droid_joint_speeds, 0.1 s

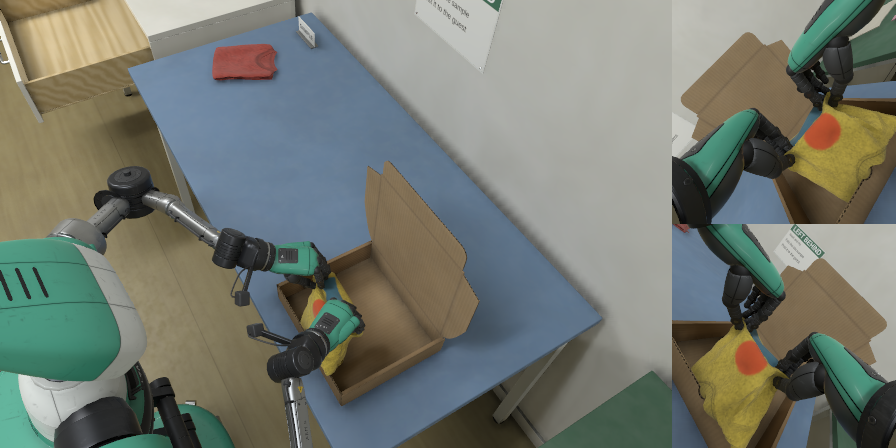R joints 72 53 -61 129 35 -62 46, 525 -66 171, 39 11 -91, 80 46 39, 2, tips 16 35 125, 22 53 126, 4 53 125, -12 48 122, -28 49 109. L joints 76 49 -66 127 33 -64 50, 530 41 171, 39 -11 -91, -80 45 -39, 1, tips 15 -33 125, 20 -50 125, 3 -49 125, -13 -47 122, -27 -49 109. Torso joints 199. Base. Camera 245 -504 1194, 31 52 -80, 87 -50 1

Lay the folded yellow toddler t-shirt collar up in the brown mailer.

[0.03, -0.11, -0.03, -0.26, 0.11, 0.08, -0.14, 1.00, 0.000, 0.000, 0.000, 0.000, 0.000, 0.000, 0.000, 0.000, 0.000, 0.000, 0.000, 0.000, 0.000, 0.000, 0.000, -0.01, -0.09, -0.01, -0.24, 0.07, 0.10, -0.10, 1.00, 0.000, 0.000, 0.000, 0.000, 0.000, 0.000, 0.000, 0.000, 0.000, 0.000, 0.000, 0.000, 0.000, 0.000, 0.000, 0.002, 0.000, 0.000, 0.00]
